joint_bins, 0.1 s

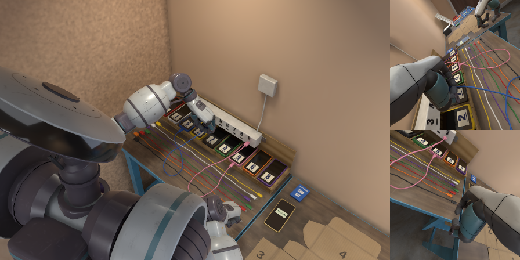R joints -5 27 -20 140 -9 -101 55, 359 -215 54, -12 0 -99, 87 -48 -11, 5, tips 25 40 134, 26 76 135, 9 55 93. L joints 54 19 -37 79 72 -85 -67, 720 21 128, 10 -6 -99, 16 99 -4, 0, tips 24 -46 133, 28 -66 135, 9 -54 89. Torso joints 554. Base. Camera -198 -361 1177, 62 29 -72, 41 -91 -1

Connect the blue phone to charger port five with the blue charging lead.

128 128 128 128 128 128 128 11 128 128 128 128 128 128 128 128 128 136 120 125 106 130 123 120 0 128 128 128 128 128 128 128 128 128 128 128 128 128
